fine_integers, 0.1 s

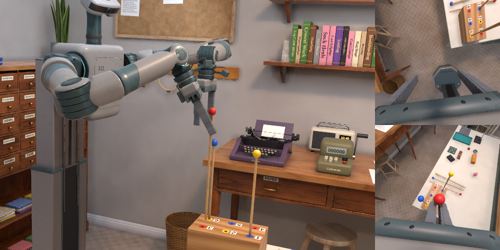R 669 -213 436, 47 17 -86, 34 -94 1, 7. L 509 118 404, 0 0 -100, 0 -100 0, 128. Camera 1140 -1491 705, -39 90 -19, 91 41 5
66934,-21338,43551,-29085,-5170,-7852,659,50867,11809,40395,-31410,-2,25,12800

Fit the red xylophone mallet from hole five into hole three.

66291,-22027,42727,-29104,-5177,-7793,0,50879,11818,40384,-31406,-5,6,12800
